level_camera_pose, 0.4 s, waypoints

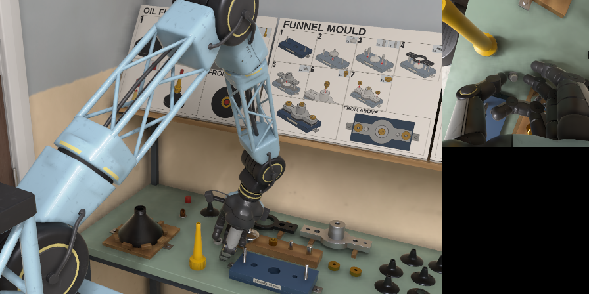R 39 756 1207, -28 95 17, 11 -14 98, 32, tips 0 -29 176, 30 39 178, 0 26 178, -30 -25 119. Camera 1607, 1 37 93, 100 -3 0
R510689552472595517511486598032t500500500i500500500m500500500r500500500

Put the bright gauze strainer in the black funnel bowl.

R510689552472595517511486598012t500511500m500490500
